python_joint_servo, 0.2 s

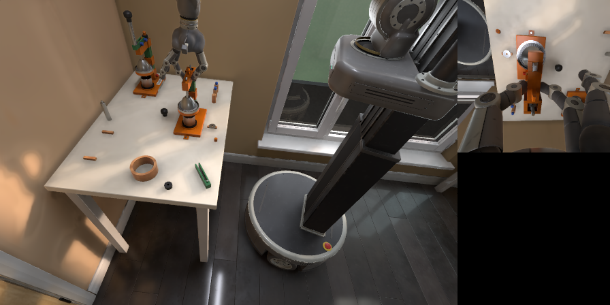R joints -7 45 -1 96 -8 41 -23, 653 66 993, 7 2 -100, 96 28 7, 17, tips 0 -22 175, 30 95 176, 0 18 177, -30 94 177. Torso joints 915. Base. Camera 254 767 1426, 18 -65 -74, -93 -35 8
arm.servo_j([-0.117, 0.777, -0.017, 1.683, -0.143, 0.714, -0.398])
arm.gripper.move(0.017)
arm.move_thumb(0.000, -0.022, 0.175)
arm.move_index(0.030, 0.095, 0.176)
arm.move_middle(0.000, 0.018, 0.177)
arm.move_ring(-0.030, 0.094, 0.177)
torso.move(0.915)
base.move(0.000, 0.000, 0.000)

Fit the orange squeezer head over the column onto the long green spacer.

arm.servo_j([-0.115, 0.788, -0.015, 1.683, -0.139, 0.699, -0.396])
arm.gripper.move(0.002)
arm.move_thumb(0.000, 0.001, 0.165)
arm.move_index(0.030, 0.094, 0.176)
arm.move_middle(0.000, -0.017, 0.159)
